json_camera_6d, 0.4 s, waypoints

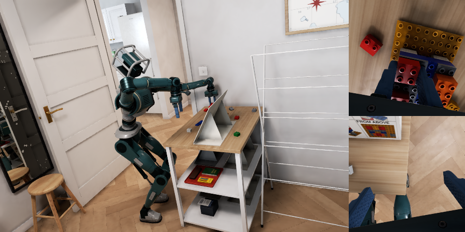R 33 -20 1671, 17 93 33, -20 36 -91, 110. L 341 -111 2278, 17 93 33, 91 -2 -42, 30. Base. Camera 1531, -17 -93 -33
{"right": {"position": [0.033, -0.020, 1.671], "rotation": [0.965, -0.088, -0.246, -0.200, 0.357, -0.912], "gripper": 0.110}, "left": {"position": [0.341, -0.111, 2.278], "rotation": [0.386, -0.368, 0.846, 0.907, -0.015, -0.421], "gripper": 0.030}, "base": [0.000, 0.000, 0.000]}

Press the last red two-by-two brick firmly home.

{"right": {"position": [0.034, -0.020, 1.671], "rotation": [0.965, -0.088, -0.246, -0.200, 0.357, -0.912], "gripper": 0.110}, "left": {"position": [0.343, -0.108, 2.278], "rotation": [0.388, -0.367, 0.845, 0.906, -0.014, -0.422], "gripper": 0.000}, "base": [0.000, 0.000, 0.000]}
